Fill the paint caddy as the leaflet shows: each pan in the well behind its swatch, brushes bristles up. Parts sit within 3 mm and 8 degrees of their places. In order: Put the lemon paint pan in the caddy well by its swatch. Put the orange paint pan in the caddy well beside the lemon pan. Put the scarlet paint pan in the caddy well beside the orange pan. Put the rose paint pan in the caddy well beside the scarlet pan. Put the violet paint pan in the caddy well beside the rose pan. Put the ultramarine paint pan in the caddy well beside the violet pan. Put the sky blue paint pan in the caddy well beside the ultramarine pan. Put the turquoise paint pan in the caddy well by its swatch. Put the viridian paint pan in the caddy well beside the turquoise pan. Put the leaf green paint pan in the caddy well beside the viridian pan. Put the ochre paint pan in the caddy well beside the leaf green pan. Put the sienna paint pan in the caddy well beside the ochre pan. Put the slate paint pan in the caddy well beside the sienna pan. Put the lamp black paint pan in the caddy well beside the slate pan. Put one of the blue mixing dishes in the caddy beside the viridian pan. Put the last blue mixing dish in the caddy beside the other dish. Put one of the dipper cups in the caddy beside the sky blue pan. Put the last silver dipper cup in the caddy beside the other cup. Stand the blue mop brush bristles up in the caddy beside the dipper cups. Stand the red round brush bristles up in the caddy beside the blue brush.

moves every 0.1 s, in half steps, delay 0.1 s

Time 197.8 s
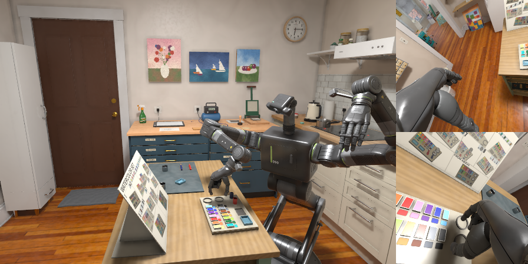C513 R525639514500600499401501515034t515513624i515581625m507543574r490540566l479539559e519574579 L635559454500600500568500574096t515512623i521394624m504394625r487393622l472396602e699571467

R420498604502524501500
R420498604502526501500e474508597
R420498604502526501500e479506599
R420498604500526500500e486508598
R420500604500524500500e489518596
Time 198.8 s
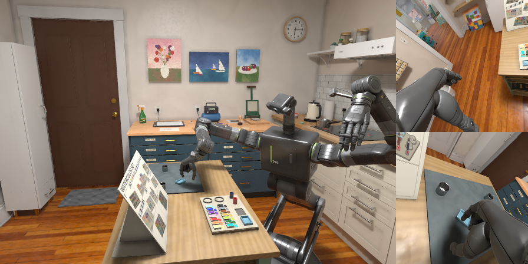C513 R486639563500600500416500554034t515513624i515581625m507543574r490540566l479539560e510580626 L634559454500600500568500574096t515512623i521394624m504394625r487393622l472396602e699571467

R441530576500518500500
R464540548502510501500
R485536522501504503500
R497520507
hold
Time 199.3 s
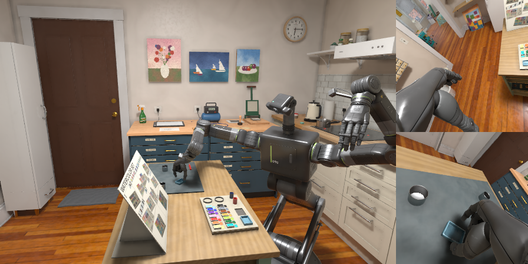C513 R476647576500600500422500562034t515513624i515581625m507543574r490540566l479539560e511586636 L634559454500600500568500574096t515512623i521394624m504394625r487393622l472396602e699571467

R502498501
hold
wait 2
R502516501t500506500i500494500
R504532501501500498500t500511500i500489500
R504532501t500504500i500497500r500501499
